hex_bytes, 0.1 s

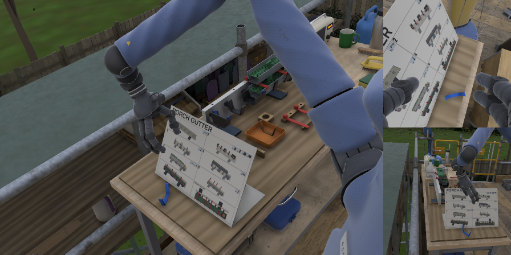R -182 759 938, 37 89 -27, -49 -6 -87, 90, tips 0 -57 177, 15 55 178, -15 55 178. Base. Camera 1050, -8 61 79, 99 13 0

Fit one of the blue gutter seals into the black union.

7468778D3861811740686800800800800800800800800800800800800
